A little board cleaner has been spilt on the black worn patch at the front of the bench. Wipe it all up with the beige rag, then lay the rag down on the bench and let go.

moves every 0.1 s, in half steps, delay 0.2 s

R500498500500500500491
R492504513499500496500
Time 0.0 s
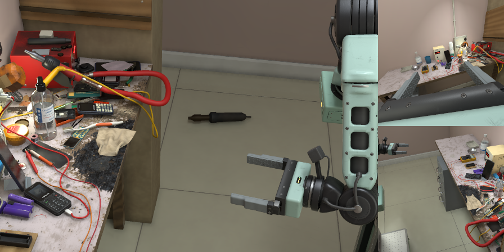C536 R533700489406507533533494594110e586623514

R477510535498500492482
R460516559494500489500
R448522573493500485473
R442526582492502482500
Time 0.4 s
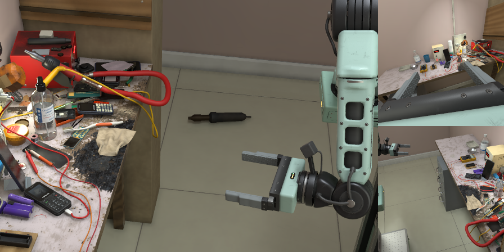C536 R529702495406512533533494594092e583621518

R443526583494502481491
R443528585494500483500
R443528583493500483491
R441530584492502482500
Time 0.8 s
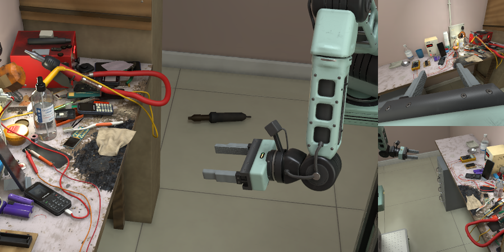C536 R517708513409525533532494594074e576615528

R443530583492502482491
R443532583492500482500
R445532583493500483491
R445534583494500483500
